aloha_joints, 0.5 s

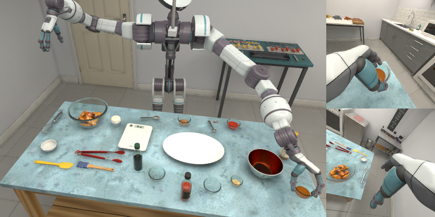R joints 111 131 -67 116 94 -86 5, 192 -740 449, 1 0 -100, 94 -34 1, 119, tips 21 -14 152, 30 130 154, 6 130 155. L joints 77 42 -72 45 35 -42 110, 989 583 107, 61 -20 -77, -30 -95 0, 70, tips 21 -13 153, 30 -102 154, 5 -103 154. Torso joints 561. Base. Camera 1627 -103 1060, -79 3 -61, 2 100 3
[1.342, 0.726, -1.263, 0.791, 0.612, -0.735, 1.923, 0.58, 0.021, -0.013, 0.153, 0.030, -0.102, 0.154, 0.005, -0.103, 0.154, 1.937, 2.283, -1.164, 2.024, 1.647, -1.493, 0.080, 1.00, 0.021, -0.014, 0.152, 0.030, 0.130, 0.154, 0.006, 0.130, 0.155, 0.561, 0.000, 0.000, 0.000]

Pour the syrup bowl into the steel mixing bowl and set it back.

[1.308, 1.010, -1.258, 1.202, 0.852, -0.666, 1.645, 0.46, 0.022, -0.031, 0.151, 0.029, -0.092, 0.154, 0.006, -0.097, 0.153, 1.936, 2.281, -1.167, 2.021, 1.645, -1.492, 0.079, 1.00, 0.021, -0.014, 0.152, 0.030, 0.130, 0.154, 0.006, 0.130, 0.155, 0.562, 0.000, 0.000, 0.000]
